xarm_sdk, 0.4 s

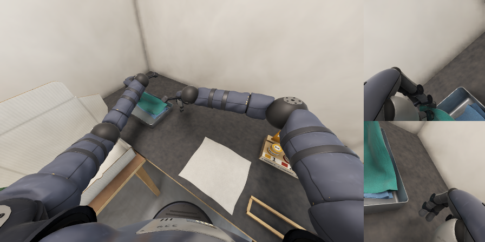R 643 61 952, 13 4 -99, 95 29 14, 46, tips 15 16 125, 24 78 125, 6 77 126, -10 40 66, -22 39 59. L 771 372 960, 24 28 -93, -60 -71 -37, 0, tips 14 -38 124, 25 -48 125, 6 -50 125, -10 -43 56, -22 -42 51. Base. Head 5 50. Camera 127 7 1437, 64 6 -77, 9 -100 0
right.set_servo_cartesian([643.3, 60.9, 952.3, 172.0, -0.2, 107.0])
right.set_gripper_position(411)
right.move_thumb(14.7, 16.0, 124.6)
right.move_index(23.8, 77.6, 125.5)
right.move_middle(6.1, 77.3, 125.6)
right.move_ring(-10.2, 40.2, 66.4)
right.move_little(-21.7, 39.4, 59.2)
left.set_servo_cartesian([771.0, 372.2, 959.9, -158.5, -0.1, -40.2])
left.set_gripper_position(0)
left.move_thumb(14.2, -38.5, 124.3)
left.move_index(25.1, -48.4, 125.0)
left.move_middle(6.2, -50.1, 125.1)
left.move_ring(-10.2, -43.0, 56.2)
left.move_little(-21.9, -41.8, 51.1)
base.move(0.0, 0.0, 0.0)
head.move(4.9, 49.9)

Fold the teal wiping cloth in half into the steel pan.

right.set_servo_cartesian([643.3, 60.9, 952.4, 172.0, -0.1, 107.0])
right.set_gripper_position(412)
right.move_thumb(14.8, 15.8, 124.6)
right.move_index(23.7, 77.7, 125.5)
right.move_middle(6.1, 77.4, 125.6)
right.move_ring(-10.3, 40.0, 66.0)
right.move_little(-21.3, 39.6, 58.4)
left.set_servo_cartesian([780.0, 385.3, 955.1, -155.0, -0.2, -48.7])
left.move_thumb(17.5, -58.0, 116.9)
left.move_index(21.3, -39.7, 121.3)
left.move_middle(5.3, -41.3, 120.1)
left.move_ring(-10.4, -43.3, 56.0)
left.move_little(-21.4, -41.6, 51.3)
base.move(0.1, 0.0, 0.0)
head.move(5.0, 49.9)
